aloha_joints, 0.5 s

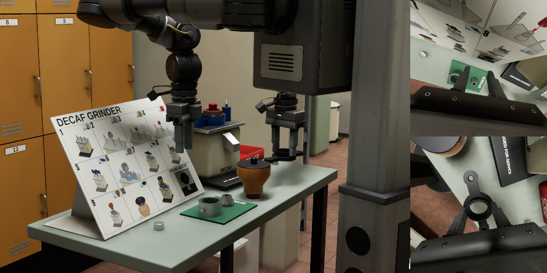R joints 87 20 -121 128 -66 -21 -77, 347 -168 103, 0 0 -100, 100 4 0, 53. L joints 92 22 -113 122 -70 -10 -146, 404 156 151, 0 0 -100, 42 -91 0, 39. Torso joints 794. Base. Camera -814 1095 510, 75 -62 -21, -64 -77 0
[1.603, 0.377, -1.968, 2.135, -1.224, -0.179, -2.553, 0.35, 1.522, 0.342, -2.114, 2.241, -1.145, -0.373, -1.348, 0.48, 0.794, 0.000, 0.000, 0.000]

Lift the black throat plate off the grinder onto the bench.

[1.604, 0.377, -1.967, 2.135, -1.224, -0.178, -2.553, 0.35, 1.337, 0.366, -2.161, 2.086, -1.066, -0.509, -1.516, 0.43, 0.794, 0.000, 0.000, 0.000]
